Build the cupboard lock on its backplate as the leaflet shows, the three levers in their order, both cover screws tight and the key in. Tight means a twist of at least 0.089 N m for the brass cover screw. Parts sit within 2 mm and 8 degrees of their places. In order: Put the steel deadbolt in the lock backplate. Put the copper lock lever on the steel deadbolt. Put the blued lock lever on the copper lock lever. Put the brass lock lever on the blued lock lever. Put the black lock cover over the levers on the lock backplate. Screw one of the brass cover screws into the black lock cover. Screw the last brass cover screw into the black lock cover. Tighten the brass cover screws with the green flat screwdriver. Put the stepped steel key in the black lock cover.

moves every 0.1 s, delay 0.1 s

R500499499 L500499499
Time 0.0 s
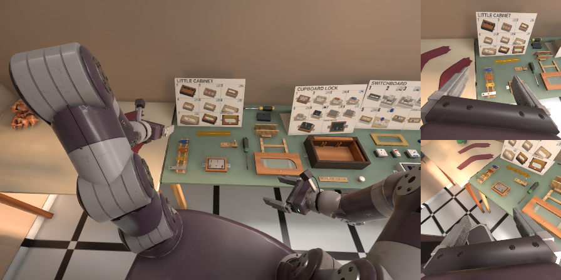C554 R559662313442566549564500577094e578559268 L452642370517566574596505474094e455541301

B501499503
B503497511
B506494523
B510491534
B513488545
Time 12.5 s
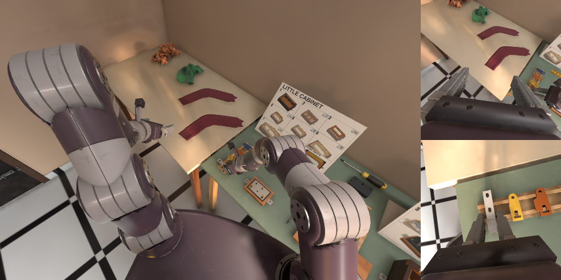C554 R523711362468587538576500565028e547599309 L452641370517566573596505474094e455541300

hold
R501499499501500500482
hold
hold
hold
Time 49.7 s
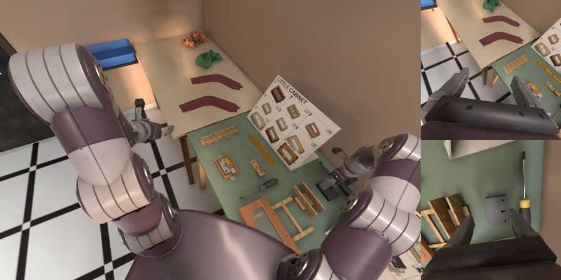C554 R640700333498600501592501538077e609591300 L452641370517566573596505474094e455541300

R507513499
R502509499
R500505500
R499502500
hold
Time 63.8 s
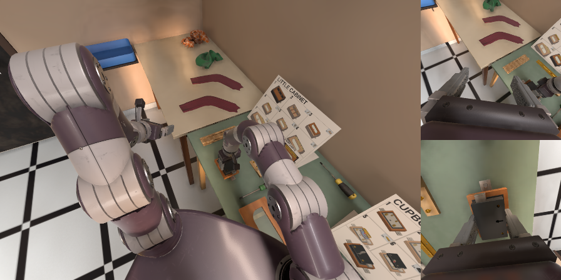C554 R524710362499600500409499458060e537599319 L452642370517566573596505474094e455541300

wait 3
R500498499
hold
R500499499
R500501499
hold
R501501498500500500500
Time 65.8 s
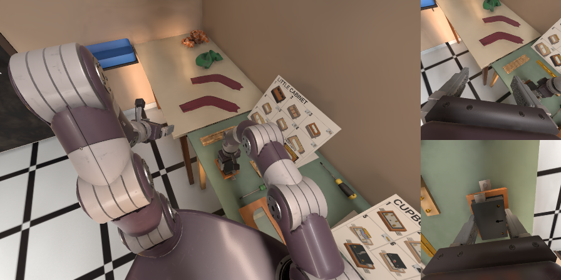C554 R524710362499600500409499458060e537600319 L452642370517566573596505474094e455541300

hold
R501499498
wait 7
R500499499
hold
hold
hold
R500500499500500500516
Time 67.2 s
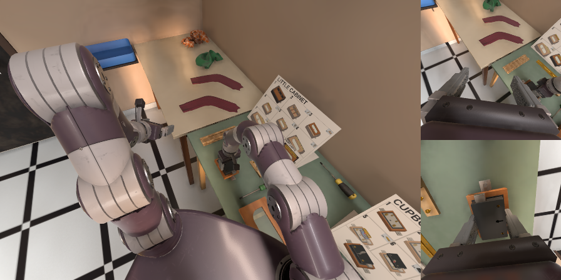C554 R524710362499600500409499458060e537600319 L452642370517566573596505474094e455541300

hold
hold
hold
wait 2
R501495499
R501489499
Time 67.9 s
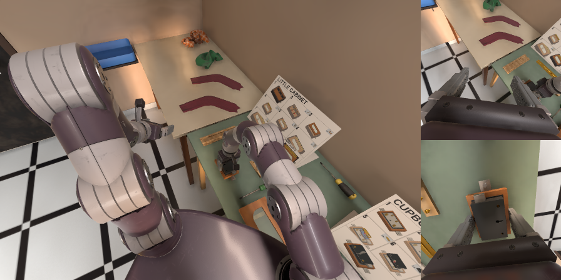C554 R524710362499600500409499458076e537599319 L452642370517566573596505474094e455541300

R503480499
R506475500500498500460
R515480502500486500460
R525488504500472500461
R535494506500460500500
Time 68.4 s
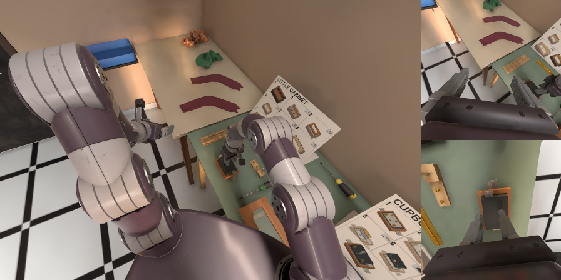C554 R530700364499600500420499440021e541592319 L452642370517566573596505474094e456541300

R543496507500454500500
R545497507501452499500
R544498507501452499500
R537500506500458499500
R528503504500466499500
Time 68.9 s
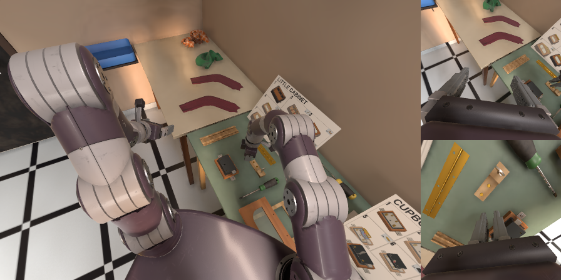C554 R552700368499600500492500400016e554592320 L452642370517566573596505474094e455541300

R520507503501476499500
R514511502501486500500
R509512501
R505510500500499500500
R502507499
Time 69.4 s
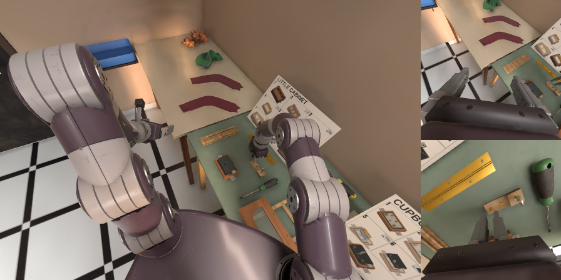C554 R559705369499600500516500401016e558598322 L452642370517566573596505474094e455541300

R501505499
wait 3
R500499499
hold
hold
R501506499
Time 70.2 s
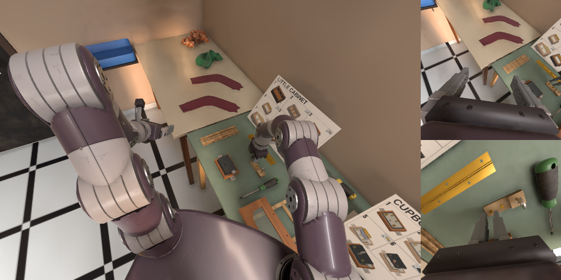C554 R559707369500600500516500401016e558599322 L452642370517566573596505474094e455541300

R501512499
R502514498
R501512499
R501509499
R501505499
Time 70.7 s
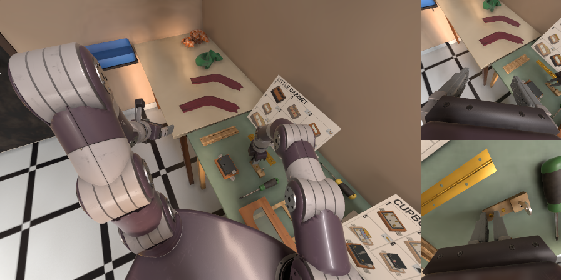C554 R559713369500600499516500401016e559605323 L452642370517566573596505474094e455541300

hold
hold
R500499499501500500484
hold
hold
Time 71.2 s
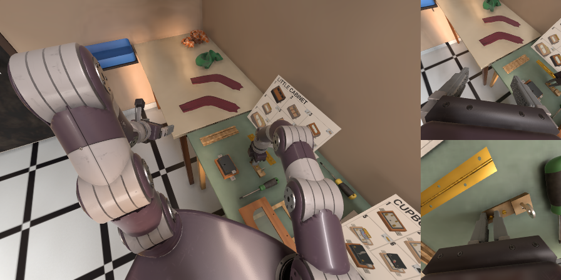C554 R560714369500600500516500401008e559605323 L452642370517566573596505474094e455541300

hold
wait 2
R500495499
R500490499500500500500
R501484499
R499480499500499500500
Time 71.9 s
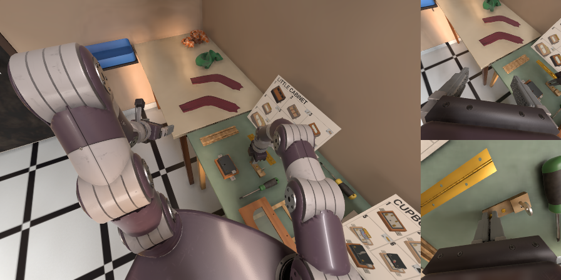C554 R560710369500600501516501401008e559602322 L452642370517566573596505474094e455541300

R493475499499495500500
R484472499499488500500
R469478498500473500500
R456488498500459500500
R449494498500452500500
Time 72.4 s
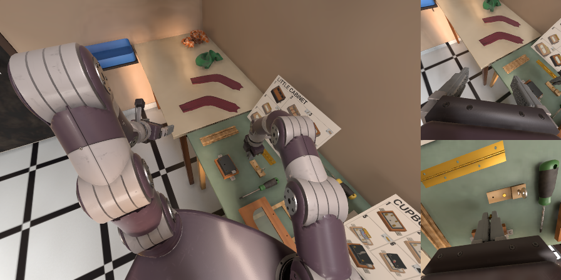C554 R547699369500600500552500414008e551593320 L452642370516566573596505474094e455541300

R446495498500451500500
R448496498500452501500
R452497498499455501500
R463499499500463501500
R476502499500473501500
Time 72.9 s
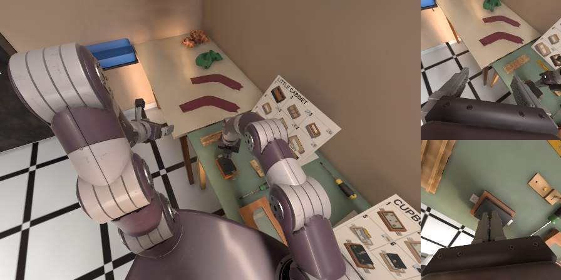C554 R521698369501600500598499481008e536596318 L452642370517566573596505474094e456541300

R485505499500484501500
R490507498
R495506499
R498505499
hold
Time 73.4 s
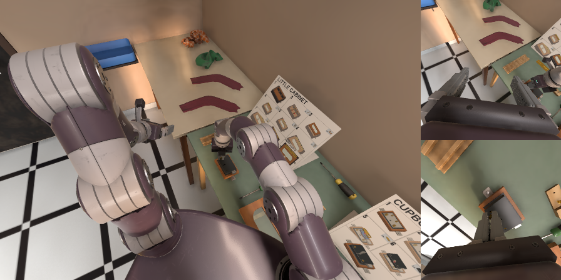C554 R516701369500600499600500495008e533600318 L452642370517566573596505474094e456541300

hold
hold
R501499499
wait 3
R501500499
R501502500
R501504500
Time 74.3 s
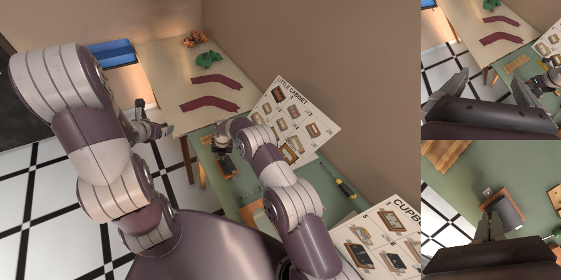C554 R516702369500600500600500495008e533601318 L452642370517566573596505474094e455541300

R501504499501500500500
R501504499
R501503499
R501503498
R500502499
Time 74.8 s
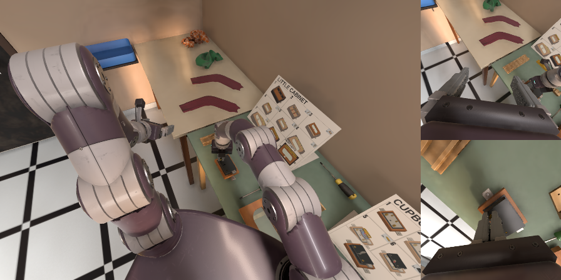C554 R516704369500600500600500495008e533602319 L452642370517566573596505474094e455541300

R501499499
hold
R500499499
R500499499
hold
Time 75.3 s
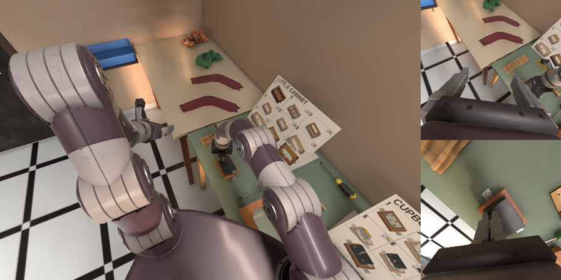C554 R516704369500600500600500495008e533602319 L452642370517566573596505474094e455541300

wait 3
R501500499
hold
R501501499
hold
R500500500
hold
R500499499
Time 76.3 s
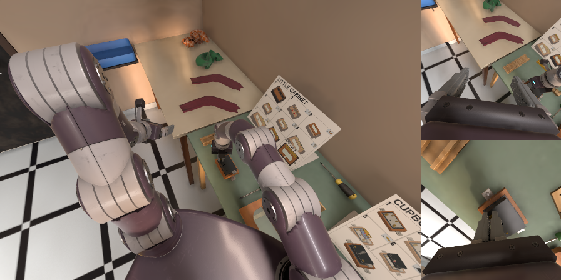C554 R516705369500600500600500495008e533603319 L452642370517566573596505474094e456541300

hold
R501500498
hold
R502501498
hold
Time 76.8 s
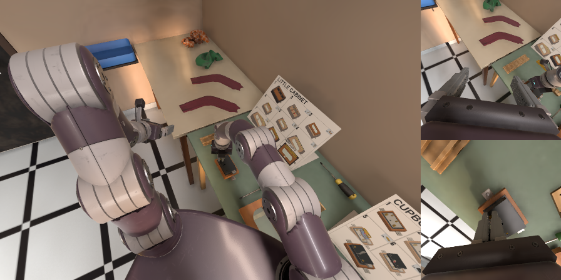C554 R516705369500600501600500495008e533603319 L452642370517566573596505474094e456541300

R502501499
hold
R501500499
hold
hold
hold
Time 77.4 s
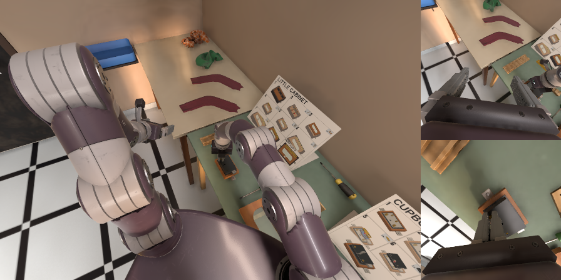C554 R516705369500600500600500495008e533603319 L452642370517566573596505474094e456541300

R501499499500522500500
R501500499500545500500
R501500499500554500500
R501500499500554500500
R501500499500554500500
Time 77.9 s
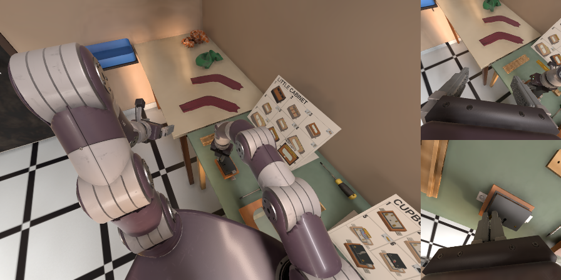C554 R516705369500600500578500438008e533603319 L452642370517566573596505474094e456541300

R501500499500554499500
R501500499500554499500
R501499499500554500500
R501499499501553500500
R501499499501553500500
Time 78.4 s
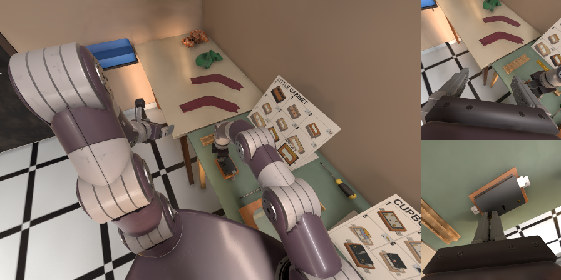C554 R516705369500600500489500401008e533603319 L452642370517566573596505474094e456541300

R501499499500554500500
R501499499500554500500
R501499499500553500500
R501499499500554500500
R501499499501554500500
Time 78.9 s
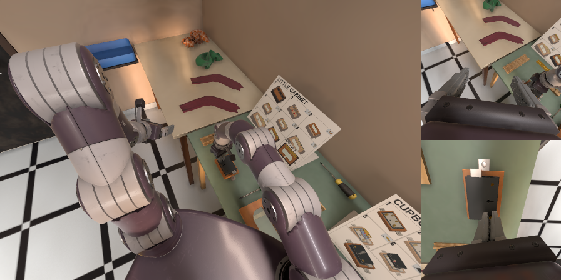C554 R516705369500600500410500455008e533604319 L452642370517566573596505474094e456541300

R501499499501554500500
R501499499500554500500
R501499499500554500500
R501499499501554500500
R501498499501554500500
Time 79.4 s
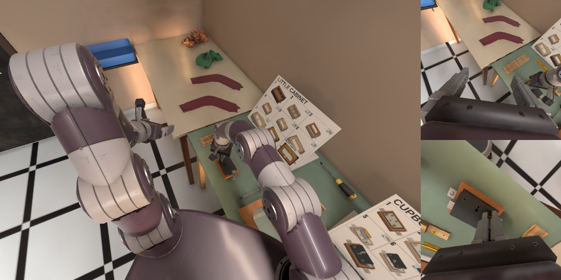C554 R516705369500600500415500552008e533604318 L452642370517566573596505474094e456541300

R501498499501554500500
R501498499500554500500
R501498499500553500500
R501498499501554500500
R501498499501554500500
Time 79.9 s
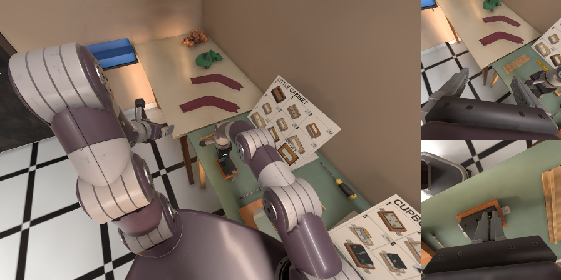C554 R516705369500600500498500600008e533604318 L452642370517566573596505474094e456541300

R501498499501554500500
R501498499500553500500
R501498499500550500500
R501498499500532499500
hold
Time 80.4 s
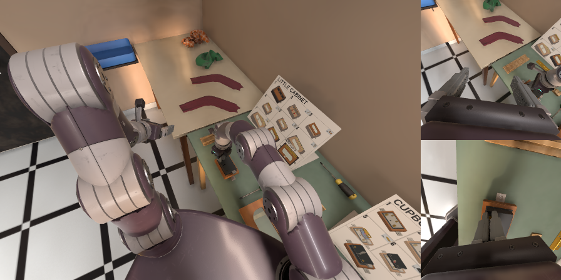C554 R516705369500600500580500560008e533604318 L452642370517566573596505474094e456541300

hold
R501498499501500500500
hold
hold
R501499499
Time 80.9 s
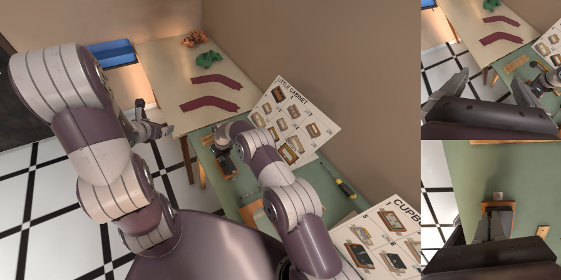C554 R516706369500600500583500556008e533604318 L452642370517566573596505474094e456541300

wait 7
R501499499500500500514
R501499499500500500508
hold
hold
hold
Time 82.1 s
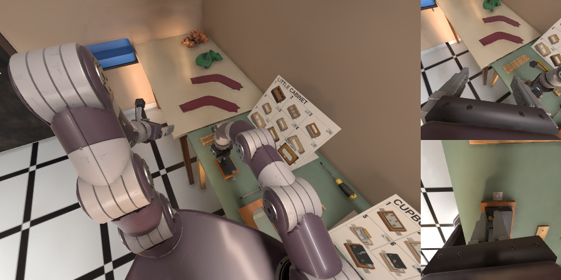C554 R516706369500600500583500556016e533604318 L452642370517566573596505474094e455541300

R500499499500485500500
R500498499500463500500
R501498499500449500500
R501498499500445500500
R501499498500445500500
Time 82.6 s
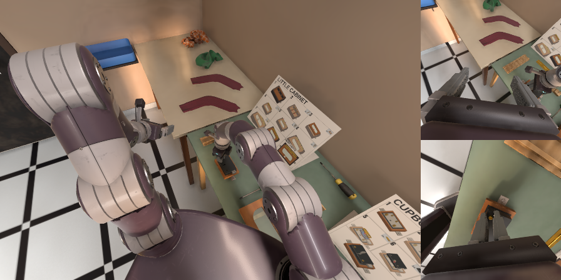C554 R516705369501600500530500595016e533604318 L452642370517566573596505474094e455541300

R500499498500445500500
R500499499499444500500
R501499499499444500500
R501499499500445501500
R501499499500445501500
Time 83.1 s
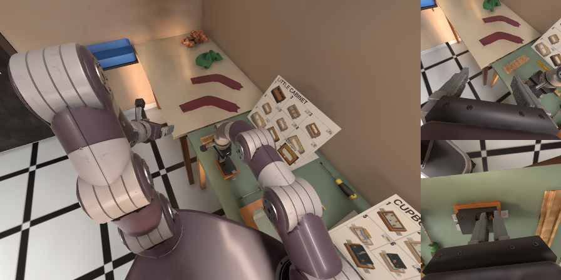C554 R516705369500600500433500574016e533604318 L452642370517566573596505474094e456541300

R501499499500445500500
R500499499500444500500
R500499499500444500500
R501499498500445500500
R501499498500445500500
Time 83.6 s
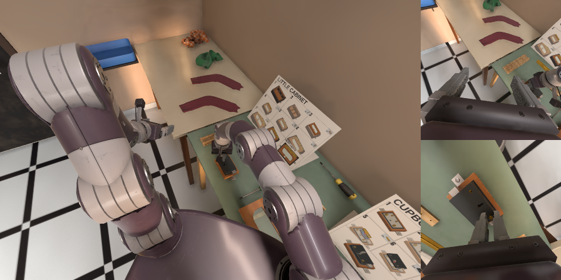C554 R516705369500600500402500480016e533604318 L452642370517566573596505474094e456541300

R501499499500445500500
R500499499500445500500
R500499499500444500500
R500499499500445499500
R501499499500444500500
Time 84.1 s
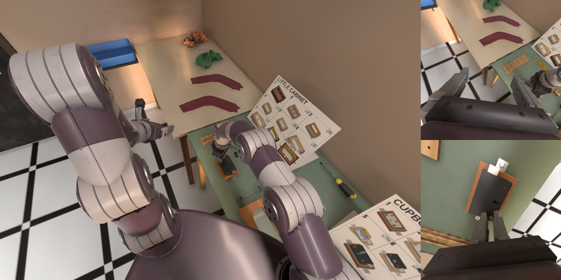C554 R516705369500600500467500406016e533604318 L452642370517566573596505474094e455541300

R501499499500445500500
R501499499500445500500
R500499499500444500500
R500500499500444500500
R501500499500444500500
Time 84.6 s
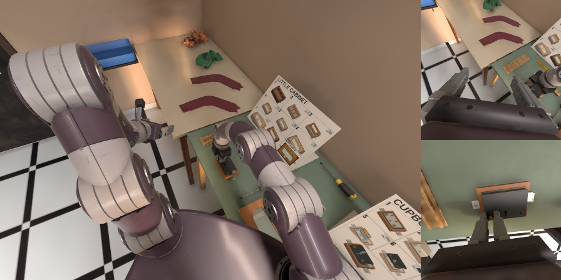C554 R516706369500600500565500424016e533604318 L452642370517566573596505474094e455541300

R501499499500445500500
R501498499500459501500
R500499499500481501500
hold
R500499499501500500490
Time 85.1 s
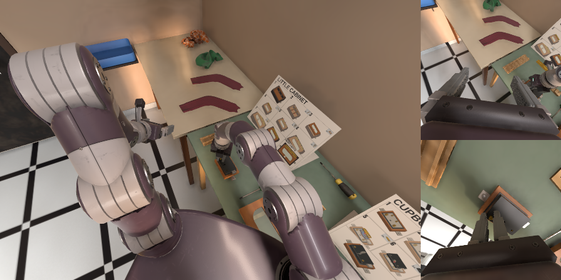C554 R516706369500600500596500472016e533605318 L452642370517566573596505474094e455541300

hold
R501499498500500500500
hold
R501499498500500500497
hold
hold
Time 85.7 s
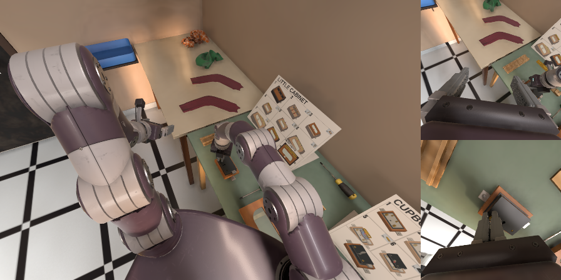C554 R516706369500600500596500472008e533604318 L452642370517566573596505474094e456541300

R501499498500523500500
R501499498500546500500
R501499498500555500500
R501499499500556500500
R501499499500556500500
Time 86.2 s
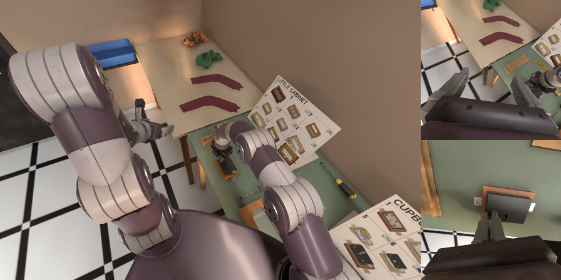C554 R516706369500600500551500414008e533604318 L452642370517566573596505474094e456541300

R500499499500555500500
R500499499500555500500
R500499499500556500500
R500499499500556500500
R501499499500555500500
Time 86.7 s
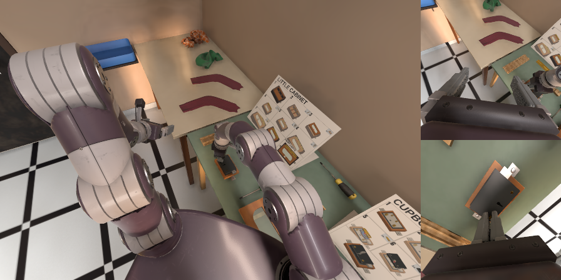C554 R516706369500600500452500412008e533605318 L452642370517566573596505474094e455541300

R501499499501555500500
R501499499501556500500
R501499499500556500500
R501499499500555500500
R501499499501555500500
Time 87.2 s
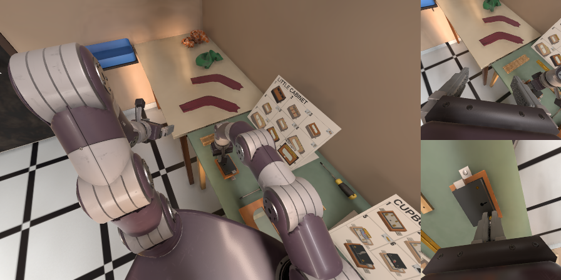C554 R516706369500600500400500497008e533605318 L452642370517566573596505474094e456541300

R501499499501556500500
R501499499500556500500
R501499499500556500500
R501499499501556500500
R501499499501556500500
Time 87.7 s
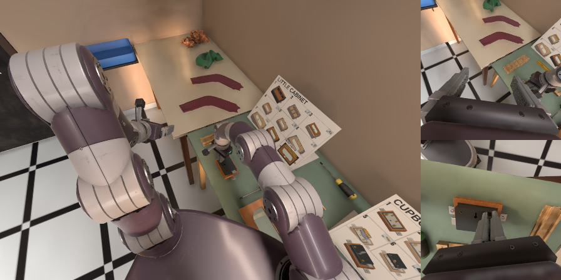C554 R516706369500600500447500585008e533605318 L452642370517566573596505474094e456541300

R501499499501556500500
R501499499501555500500
R501499499501555500500
R501499499500556500500
R501499499500556500500
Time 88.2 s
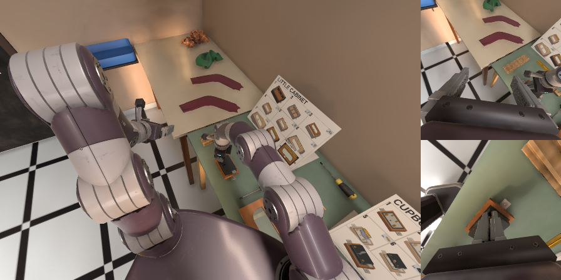C554 R516706369500600500546500589008e533605318 L452642370517566573596505474094e456541300

R501499499501552500508
R501499499501532500500
R501499499500512500500
hold
hold
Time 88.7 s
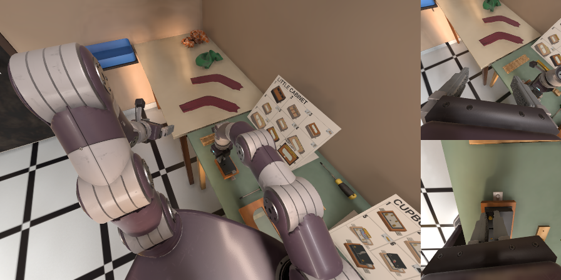C554 R516706369500600500583500556016e533605318 L452642370517566573596505474094e455541300

hold
R500499498500476500500
R501499498500453500500
R501499499500445500500
R501499499500445500500
R500499499500445500500
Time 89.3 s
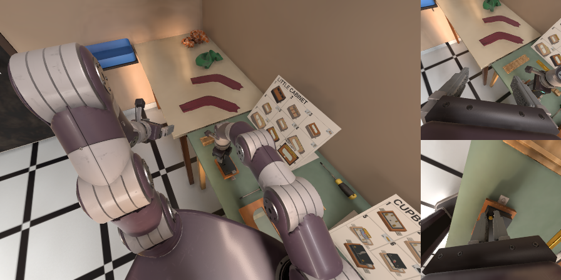C554 R516706369500600500533500595016e533605318 L452642370517566573596505474094e455541300

R500499499500444500500
R500499499500444500500
R501499499500445500500
R501499499499444500500
R501499498499444500500
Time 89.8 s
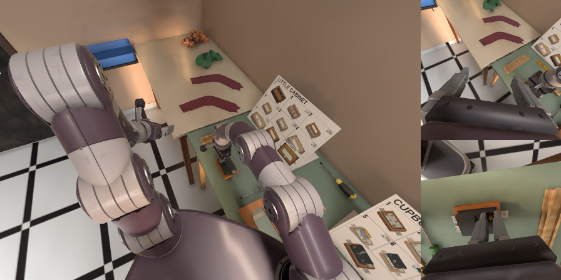C554 R516706369500600500435500576016e533605318 L452642370517566573596505474094e456541300

R501499498500445500500
R501499499500445500500
R500499499500444500500
R500498499500444500500
R500498499499445500500
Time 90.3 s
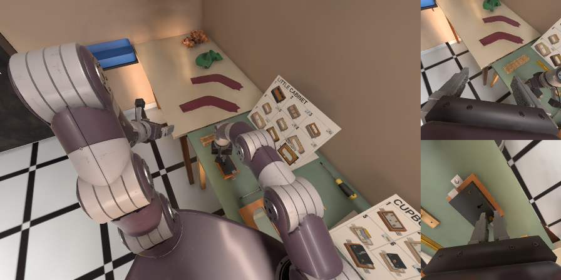C554 R516706369500600501402500483016e533605318 L452642370517566573596505474094e455541300

R501499499499445500500
R501500499500444500500e499498503 Le500500500
R501499498500444500500
R500499499500445500500
R500499499500445500500
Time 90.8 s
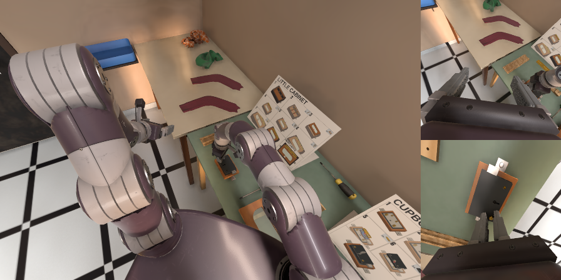C554 R516706369500600500465500406016e532604318 L452642370517566573596505474094e456541300

R501499499500444500500
R501498499500444500500
R501499499500445500500
R500499499500445500500
R500499499500445500500
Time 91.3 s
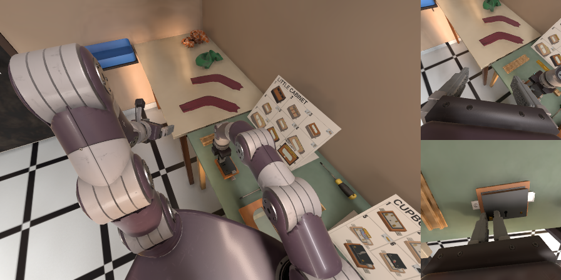C554 R516706369500600500563500422016e532604318 L452642370517566573596505474094e456541300

R501499499500448500500
R501499499500467500500
hold
hold
R500499499500500501490
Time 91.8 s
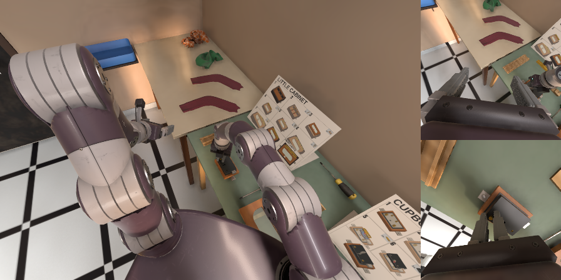C554 R516706369501600500596499471016e532605318 L452642370517566573596505474094e456541300

hold
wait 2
R501499499500500500497
hold
hold
R501499499501523500500
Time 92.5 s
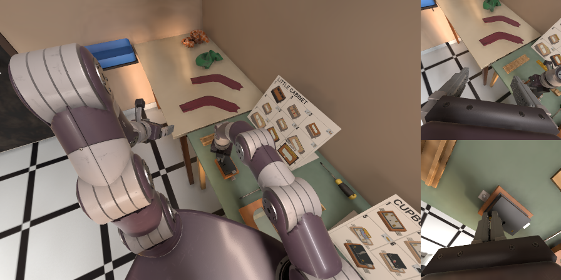C554 R516706369500600500596500472008e533605318 L452642370517566573596505474094e456541300

R501499499501546500500
R501499499500555500500
R501499499500556500500
R501499499500556500500
R501499499500556500500
